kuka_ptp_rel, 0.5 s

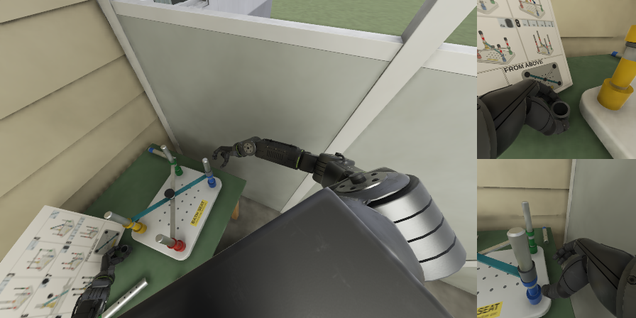R joints 24 42 -46 84 75 -30 17, 525 -156 203, -7 61 -79, 99 12 0, 49, tips 12 9 104, 20 70 106, 5 69 105, -8 34 55, -18 33 50. L joints -3 35 -25 53 4 13 91, 420 369 26, 39 -54 -75, -80 -59 0, 30, tips 13 -18 105, 20 -59 106, 5 -60 105, -8 -34 55, -18 -33 50. Torso joints 835. Base. Camera 115 -35 833, 49 -28 -82, -49 -87 0

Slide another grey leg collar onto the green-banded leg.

L: PTP_REL {A1 -1.52, A2 1.25, A3 0.68, A4 3.43, A5 0.43, A6 -1.78, A7 0.18}
L: GRIP(12.8)
L: SET_thumb({thumb_x 0.5, thumb_y -8.8, thumb_z -3.3})
L: SET_index({index_x -0.5, index_y 6.5, index_z -2.3})
L: SET_middle({middle_x 0.1, middle_y 5.7, middle_z -1.9})
L: SET_ring({ring_x 0.0, ring_y 0.0, ring_z -2.5})
L: SET_little({little_x -0.1, little_y -1.0, little_z -3.3})
